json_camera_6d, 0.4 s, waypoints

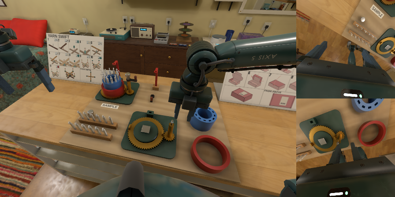R 119 60 426, -1 73 68, 96 18 -19, 32. L -363 -31 381, 0 73 68, 100 -7 7, 110. Base. Head -6 43. Camera 511, 0 -73 -68
{"right": {"position": [0.119, 0.060, 0.426], "rotation": [0.263, -0.654, 0.709, 0.965, 0.185, -0.188], "gripper": 0.032}, "left": {"position": [-0.363, -0.031, 0.381], "rotation": [-0.099, -0.678, 0.728, 0.995, -0.068, 0.072], "gripper": 0.110}, "base": [0.000, 0.000, 0.000], "head": [-0.099, 0.749]}

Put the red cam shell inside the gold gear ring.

{"right": {"position": [0.189, 0.148, 0.473], "rotation": [0.622, -0.529, 0.578, 0.783, 0.420, -0.458], "gripper": 0.032}, "left": {"position": [-0.363, -0.031, 0.381], "rotation": [-0.099, -0.678, 0.729, 0.995, -0.067, 0.073], "gripper": 0.110}, "base": [0.000, 0.000, 0.000], "head": [-0.097, 0.750]}
